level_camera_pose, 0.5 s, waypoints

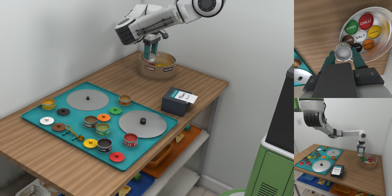R 91 758 1762, 0 100 -1, 57 0 82, 55. Base. Camera 893, 5 50 86, 100 -10 0
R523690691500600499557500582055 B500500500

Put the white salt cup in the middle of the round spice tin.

R535689709500600500557500582045
